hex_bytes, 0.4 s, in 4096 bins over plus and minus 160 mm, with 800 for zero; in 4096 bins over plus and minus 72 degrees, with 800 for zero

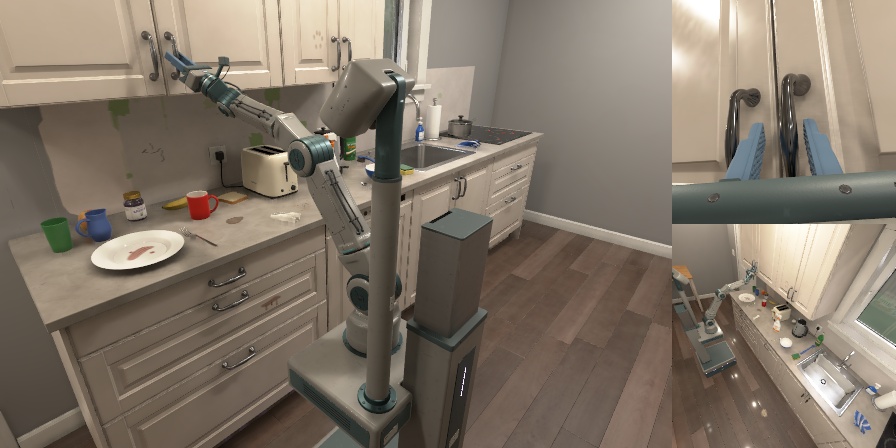R -488 3 1268, -77 -58 26, 32 -1 95, 35. Base. Camera 1508, 0 40 91, 100 1 0

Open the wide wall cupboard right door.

7FF7F9804800800800FFF8008007FF
